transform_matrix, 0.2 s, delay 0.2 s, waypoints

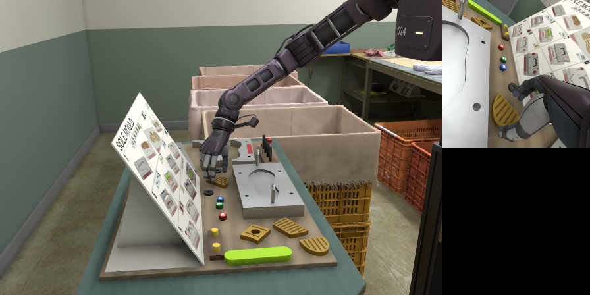R 488 -238 41, 0 0 -100, 63 78 0, 56, tips 13 5 105, 20 73 105, 5 74 105, -8 34 56, -18 33 50. Base. Camera 607 784 483, -12 -93 -34, -99 13 -2
matrix: -0.776 0.631 -0.001 0.488 0.631 0.776 -0.001 -0.238 0.000 -0.001 -1.000 0.041; gripper: 0.056; thumb: 0.013 0.005 0.105; index: 0.020 0.073 0.105; middle: 0.005 0.074 0.105; ring: -0.008 0.034 0.056; little: -0.018 0.033 0.050
base: 0.000 0.000 0.000

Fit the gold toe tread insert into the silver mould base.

matrix: -0.781 0.624 -0.001 0.484 0.624 0.781 0.001 -0.237 0.002 0.000 -1.000 0.025; index: 0.020 0.074 0.105; ring: -0.009 0.034 0.055
